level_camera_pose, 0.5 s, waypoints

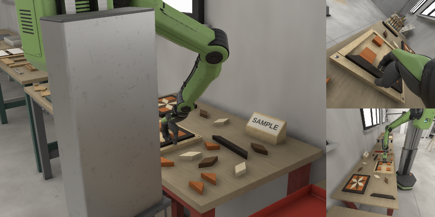R 11 647 1397, 8 100 5, -56 0 83, 32, tips 15 24 124, 24 71 125, 6 70 125, -10 40 63. Base. Camera 683, -1 34 94, 100 4 0
R503662599508600505444500583032t500500500i500500500m500500500r500500500 B500500500

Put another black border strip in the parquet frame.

R503660599508600504444501583032m500501500r500500502
